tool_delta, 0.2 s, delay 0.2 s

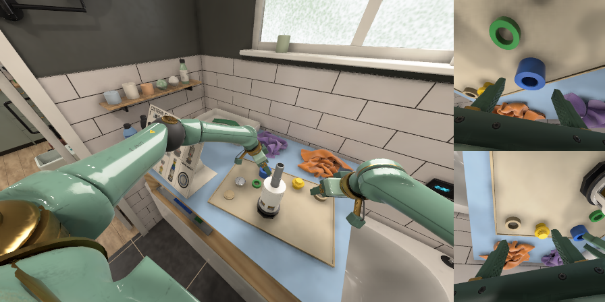R 335 429 310, 5 87 49, -100 2 7, 74. L 176 495 506, 50 86 10, -22 2 98, 80. Base. Camera 1444, 0 63 78, 100 0 0

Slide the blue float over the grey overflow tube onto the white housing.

R500500500 L506500527500500500500 B500500500
